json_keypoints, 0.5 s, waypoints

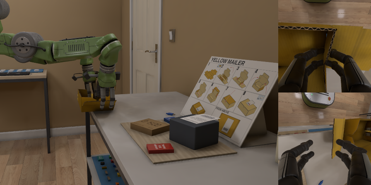R 548 -271 870, -1 45 -89, -1 89 45, 62, tips 18 -39 147, 18 39 147, -18 39 146, -18 -39 146. L 546 115 804, 14 0 -99, 0 100 0, 0, tips 19 7 146, 18 -6 141, -18 -6 141, -18 7 141. Base. Camera 350 -1451 1123, 28 94 -18, 96 -28 0
{"right": {"points": [548.2, -325.4, 977.2, 547.9, -307.9, 851.7, 547.4, -235.1, 888.4], "thumb": [18.1, -38.6, 146.6], "index": [18.4, 38.9, 146.5], "middle": [-18.4, 39.0, 146.5], "ring": [-18.4, -38.8, 146.2]}, "left": {"points": [529.4, 114.1, 922.8, 546.0, 124.6, 803.9, 546.0, 104.6, 803.9], "thumb": [18.9, 7.1, 145.9], "index": [18.4, -6.1, 140.8], "middle": [-18.4, -6.3, 140.7], "ring": [-18.4, 7.2, 140.9]}, "base": [0.0, 0.0, 0.000]}

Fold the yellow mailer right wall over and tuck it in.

{"right": {"points": [548.0, -336.9, 925.1, 548.3, -308.7, 801.5, 547.6, -239.2, 844.3], "thumb": [18.1, -39.5, 146.1], "index": [18.4, 38.8, 146.3], "middle": [-18.4, 38.7, 146.1], "ring": [-18.4, -38.8, 146.1]}, "left": {"points": [529.4, 114.4, 921.1, 546.0, 124.4, 802.3, 546.2, 104.4, 802.3], "thumb": [18.6, -9.6, 137.1], "index": [18.4, 11.2, 131.2], "middle": [-18.4, 8.8, 132.5], "ring": [-18.4, -8.5, 132.6]}, "base": [0.1, 0.0, 0.000]}
